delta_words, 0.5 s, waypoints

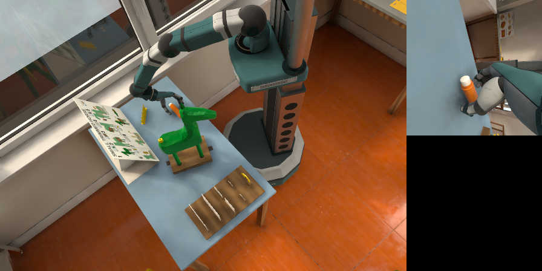R -351 1370 904, 35 82 -45, 79 0 62, 56, tips 15 11 124, 21 82 125, 4 82 125. Base. Camera 2108, -13 88 47, 99 14 0

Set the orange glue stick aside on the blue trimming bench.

R right 0 close 12t500506500i500495500m500495500 B500500500
